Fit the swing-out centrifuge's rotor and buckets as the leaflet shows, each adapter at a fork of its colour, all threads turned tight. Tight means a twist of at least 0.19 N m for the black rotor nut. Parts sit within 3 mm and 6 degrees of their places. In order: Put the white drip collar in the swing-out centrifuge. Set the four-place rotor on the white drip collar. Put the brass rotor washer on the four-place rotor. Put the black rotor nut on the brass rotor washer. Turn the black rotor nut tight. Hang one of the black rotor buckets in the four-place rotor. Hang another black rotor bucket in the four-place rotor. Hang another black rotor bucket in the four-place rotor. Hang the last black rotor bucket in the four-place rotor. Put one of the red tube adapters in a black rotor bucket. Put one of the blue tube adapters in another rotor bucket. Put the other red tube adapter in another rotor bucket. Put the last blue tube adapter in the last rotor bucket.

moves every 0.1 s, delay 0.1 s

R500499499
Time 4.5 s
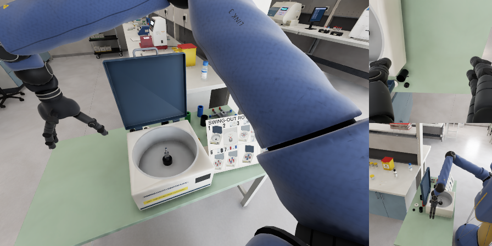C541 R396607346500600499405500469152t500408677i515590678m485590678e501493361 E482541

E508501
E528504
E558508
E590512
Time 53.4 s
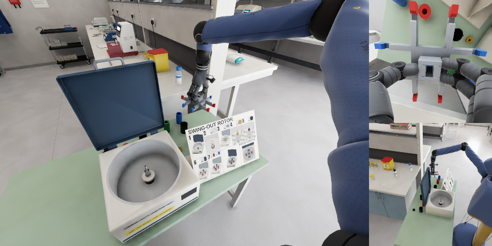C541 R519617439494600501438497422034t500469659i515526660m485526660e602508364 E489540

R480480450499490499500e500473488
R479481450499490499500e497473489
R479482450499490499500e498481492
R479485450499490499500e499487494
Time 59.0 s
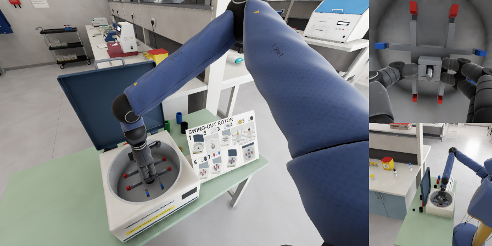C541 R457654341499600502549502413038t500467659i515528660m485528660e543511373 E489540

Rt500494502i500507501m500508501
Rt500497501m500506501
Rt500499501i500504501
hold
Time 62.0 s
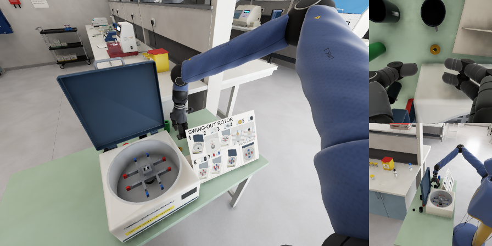C541 R490655402493600497545500411046t500465659i515534660m485534660e586516372 E489540

R503534491501498500500
R501522493501498500500e503523505
R500511496e504517503
R500502498500500500500
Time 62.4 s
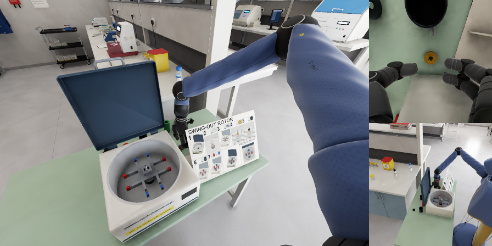C541 R492671399494600497549500413046t500465659i515534660m485534660e586526375 E489540

R499498499
hold
hold
hold
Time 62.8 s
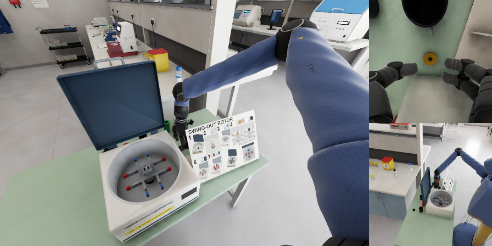C541 R492672399494600497549500413046t500465659i515534660m485534660e586527375 E489540

R498507498
R497515498
R497520499
R498520499
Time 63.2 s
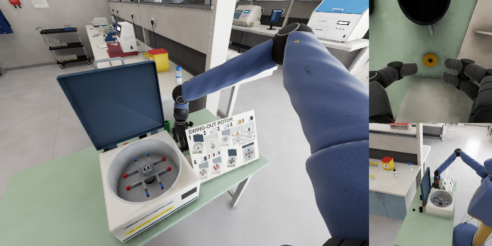C541 R491677398494600496549500413046t500465659i515534660m485534660e585530376 E489540

R498518498
R498513498
R499507498
hold
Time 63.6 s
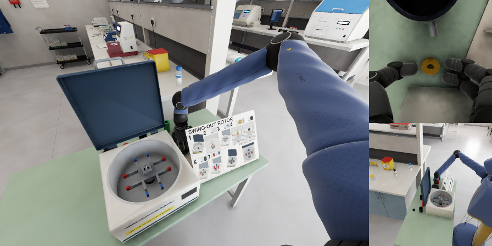C541 R491684398494600496549500413046t500465659i515534660m485534660e583536377 E489540

hold
Rt500503500i500496500m500496500
Ri500495500m500495500
Rt500504500i500495500m500495500
Rt500505500i500495500m500495500
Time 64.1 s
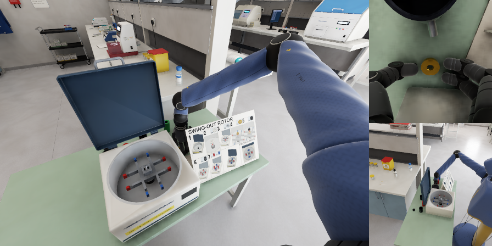C541 R491684398494600497549500413041t500467658i515531660m485531660e583536377 E489540

Rt500505500i500495500m500495500
Ri500495500m500495500
Rt500503500i500495500m500495500
Rt500503500i500495500m500495500
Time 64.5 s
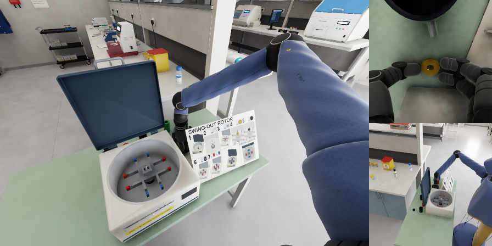C541 R491684398494600497549500413030t500472659i515525660m485525660e583536377 E489540

Rt500503500i500495500m500495500
Rt500504500i500495500m500495500
Rt500500499i500499500m500499500
Rt500502499i500498499m500499499
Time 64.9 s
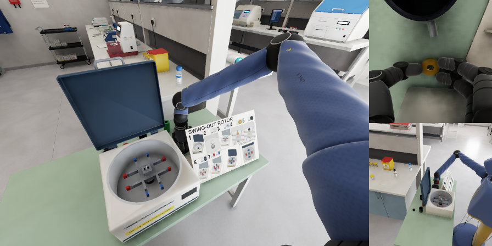C541 R491684398494600497549500413024t500474659i515522661m485521661e583536377 E489540

Rt500503498i500497498m500497498
Rm500498498
Rt500505498i500496498m500496498
R500495499
R500491499m500496499
R500486500
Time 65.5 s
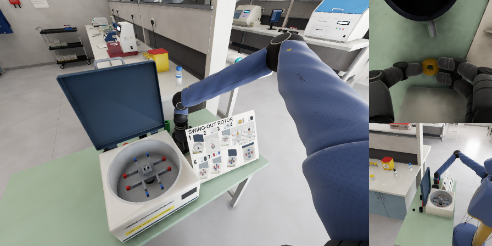C541 R491684398494600497549500413024t500474659i515521660m485521660e583536377 E489540

R500484500e502489498
R500483499
R500484498
R500490499
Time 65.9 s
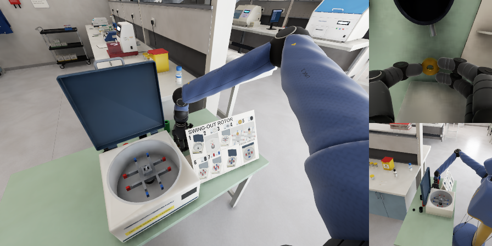C541 R491678398494600497549500413024t500474659i515521660m485521661e584531376 E489540

R499496500
hold
hold
R500489499500501500500
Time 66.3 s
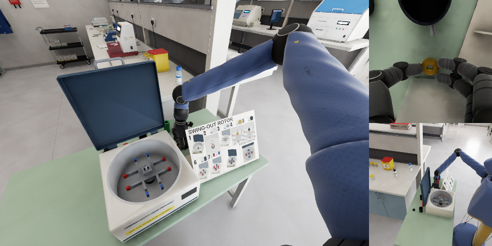C541 R491676398494600497549500413024t500474659i515521660m485521661e585530376 E489540

R501478500500502500500
R502466501499505500500
R503457502498509500500
R502450503498512500500e512476491
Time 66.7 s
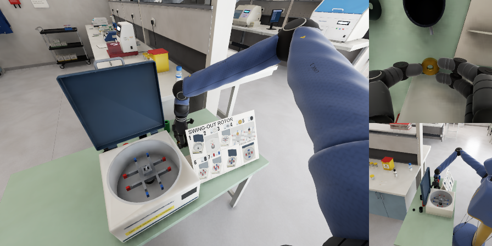C541 R492668399493600496545500411024t500474659i515521660m485521661e588526374 E489540

R500447501498513501500e512473489
R497446497498514501500
R494447493498514502500
R489450487499513504500
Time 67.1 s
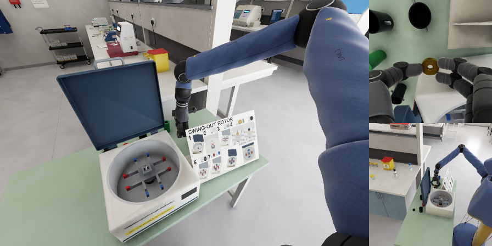C541 R492645399491599495527498404024t500474659i515521660m485521661e594514369 E489540

R483454481499511505500e515486490
R477461473500509506500e510488492
R472469466501508506500e506492495
R469480461501506505500e499496499
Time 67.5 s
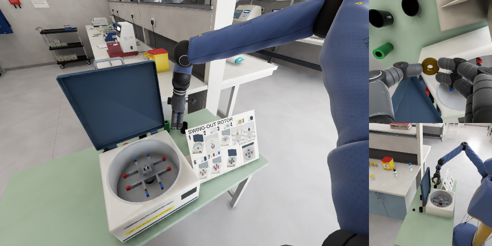C541 R486626391483598497510499401024t500474659i515521660m485521661e600507365 E489540

R467489459501505503500
R467497458501503501500
R467504456501502500500
R469511457500501498500e463500510
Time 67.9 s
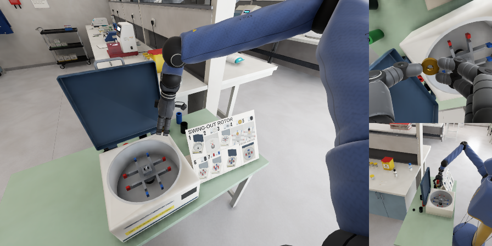C541 R472621374478598501502502400024t500474659i515521660m485521661e594505366 E489540

R470515458500501497500e455500510
R471518458499500495500e449503510
R472521459499500494500e445507510
R476522463500501494500e446506507
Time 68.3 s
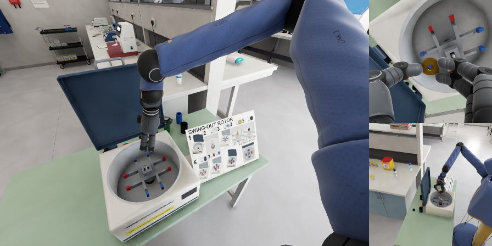C541 R459627356483599502501502400024t500474659i515521660m485521661e574504370 E489540

R480522468500501495500
R487519476499501496500
R494514484
R498507492500500499500
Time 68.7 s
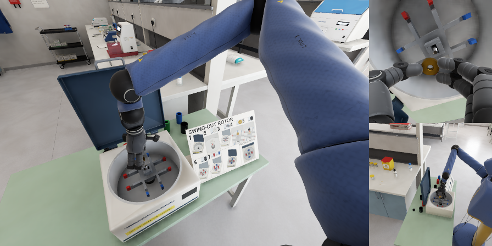C541 R452637342491600501499501400024t500474659i515521660m485521661e553507372 E489540

hold
hold
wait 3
R499500499
hold
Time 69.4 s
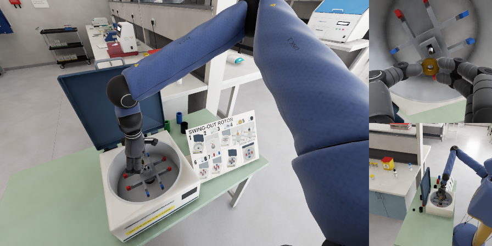C541 R451639341492600501499501400024t500474659i515521660m485521661e550508373 E489540

hold
Rt500504498m500495497
hold
R500499499
